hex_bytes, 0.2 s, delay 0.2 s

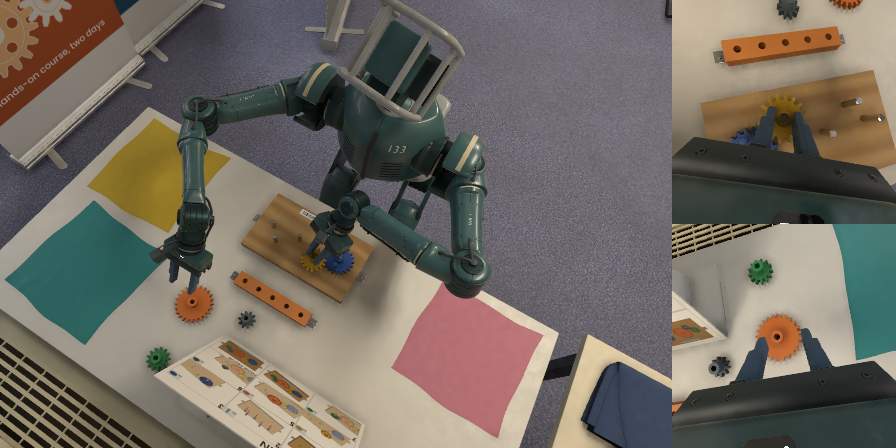R -323 1052 326, -27 84 -47, -86 1 51, 47. L 4 1078 416, -44 84 -31, -58 0 82, 24. Base. Camera 1955, 5 90 43, 100 -6 0

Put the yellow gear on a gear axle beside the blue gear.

8008008008008008009347EF801819800800800FFF800800800
